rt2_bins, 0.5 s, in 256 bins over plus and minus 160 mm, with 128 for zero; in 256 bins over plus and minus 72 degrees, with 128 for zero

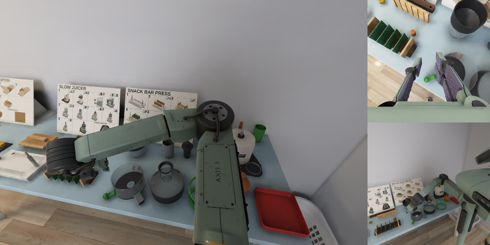R 426 492 134, 39 40 -83, 71 -70 0, 32. Base. Camera 235 39 604, 73 36 -58, 45 -90 0

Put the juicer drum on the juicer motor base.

0 141 110 126 127 129 112 187 128 128 128
